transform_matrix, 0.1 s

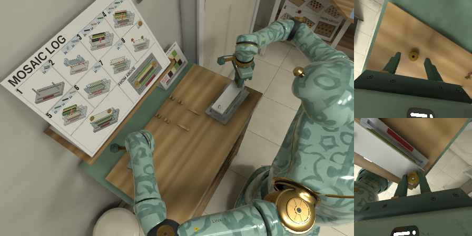R 429 -203 108, 0 0 -100, 69 -72 0, 27. L 594 298 72, 21 7 -98, 25 -97 -1, 62. Base. Camera 248 451 972, 32 -38 -87, -84 -54 -7
right matrix: 0.723 0.691 -0.001 0.429 0.691 -0.723 -0.005 -0.203 -0.004 0.003 -1.000 0.108; gripper: 0.027
left matrix: 0.945 0.251 0.207 0.594 0.242 -0.968 0.069 0.298 0.218 -0.015 -0.976 0.072; gripper: 0.062
base: 0.000 0.000 0.000

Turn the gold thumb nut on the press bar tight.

right matrix: 0.723 0.691 -0.002 0.430 0.691 -0.723 -0.005 -0.204 -0.004 0.002 -1.000 0.108; gripper: 0.039
left matrix: 0.946 0.251 0.207 0.595 0.242 -0.968 0.069 0.298 0.217 -0.015 -0.976 0.071
